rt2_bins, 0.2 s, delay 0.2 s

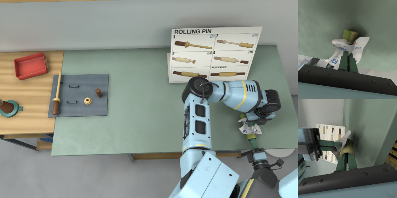R 408 123 41, 71 68 -18, 8 -34 -94, 7. L 453 160 64, -13 -14 -98, 69 -73 1, 4. Base. Camera -76 362 1097, 29 23 -93, 63 -78 0

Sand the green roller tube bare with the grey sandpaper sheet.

0 128 128 128 128 128 128 204 128 128 128 128 128 128 241 128 128 128
